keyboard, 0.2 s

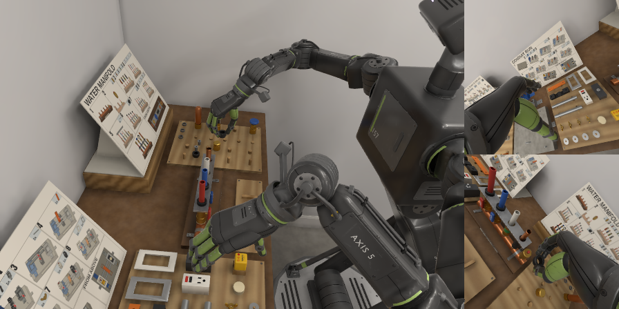R 19 646 894, 0 100 1, -94 0 -34, 20, tips 14 28 124, 24 63 125, 6 64 125, -10 42 56, -22 42 51. L 36 522 356, 0 100 0, 100 0 8, 96, tips 15 12 123, 21 -106 124, 4 -106 125, -13 -107 122, -28 -104 102. Base. Camera 1635, 5 64 77, 100 -8 0

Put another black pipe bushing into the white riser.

R> a13 r18 s43 e5 x15
